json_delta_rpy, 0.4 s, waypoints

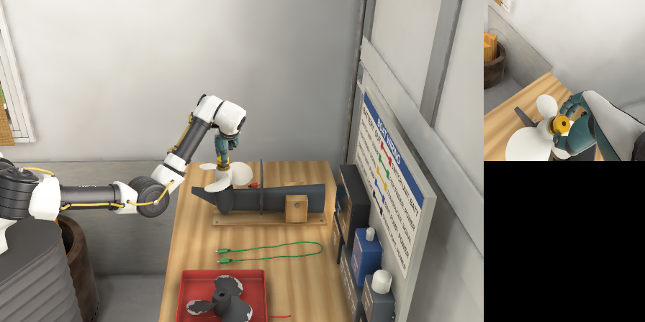R 618 -352 1050, 0 -1 -100, 74 67 -1, 38, tips 15 20 124, 24 74 125, 6 74 125, -10 40 66, -22 39 59. Base. Camera -477 -1125 1872, 71 46 -53, 54 -84 -1

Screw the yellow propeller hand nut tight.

{"arm": {"position": {"x": 0.0, "y": -0.3, "z": 1.0}, "rotation": {"roll": 0.3, "pitch": 0.2, "yaw": 21.7}, "grip": 0.16, "thumb": {"thumb_x": 3.4, "thumb_y": 37.5, "thumb_z": -14.2}, "index": {"index_x": -1.9, "index_y": -19.0, "index_z": -4.9}, "middle": {"middle_x": 0.0, "middle_y": -18.2, "middle_z": -6.6}, "ring": {"ring_x": 0.0, "ring_y": -0.1, "ring_z": -4.3}, "little": {"little_x": 0.8, "little_y": 0.0, "little_z": -2.7}}, "base": {"forward": 0.1, "left": 0.0, "turn_left": 0.0}}
